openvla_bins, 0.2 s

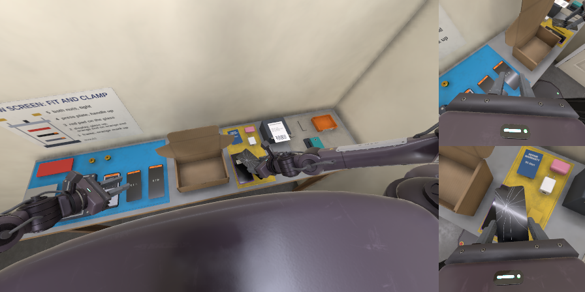R 164 83 768, -34 10 94, 73 -60 33, 68. L -338 130 595, 45 -17 88, 79 54 -30, 30. Base. Head -11 61. Camera 794, 0 -48 -88

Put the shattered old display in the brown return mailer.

104 126 114 128 112 102 147 128 128 128 128 128 128 70 128 128 128 128 128
